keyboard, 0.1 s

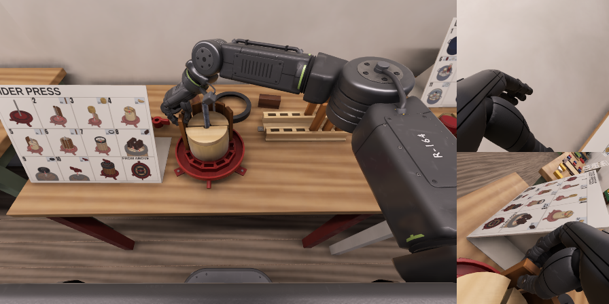R -131 400 393, -1 100 1, -100 -1 -3, 8, tips 13 29 105, 20 49 105, 6 49 106, -8 36 47, -18 35 43. L -403 164 324, 27 79 56, -34 62 -71, 81, tips 13 10 103, 18 -89 104, 3 -90 105, -11 -90 102, -24 -88 86. Base. Head 0 54. Camera 584, 0 81 58, 100 0 0

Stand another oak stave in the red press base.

R> f1 z2 thumb 0 -1 0 index 0 2 0 middle 0 2 0
